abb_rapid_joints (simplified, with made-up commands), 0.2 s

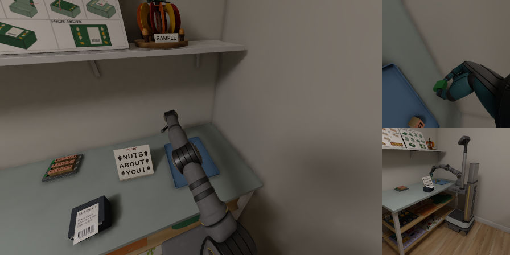R joints -12 59 -26 46 10 40 -9, 716 -19 106, 2 -30 -95, 100 7 -1, 10, tips 13 23 104, 14 55 105, 5 37 53. Torso joints 471. Base. Camera 21 129 676, 74 -28 -62, -36 -93 0
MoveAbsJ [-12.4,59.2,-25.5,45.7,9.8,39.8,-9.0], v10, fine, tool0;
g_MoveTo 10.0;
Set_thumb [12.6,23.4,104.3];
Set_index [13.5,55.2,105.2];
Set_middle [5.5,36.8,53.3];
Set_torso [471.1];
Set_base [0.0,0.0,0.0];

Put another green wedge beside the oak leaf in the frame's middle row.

MoveAbsJ [-14.0,63.3,-29.0,38.4,8.6,45.1,-0.9], v150, fine, tool0;
g_MoveTo 0.0;
Set_thumb [13.4,33.7,101.5];
Set_index [14.6,45.9,102.6];
Set_middle [5.5,36.8,53.2];
Set_base [0.1,0.0,0.0];
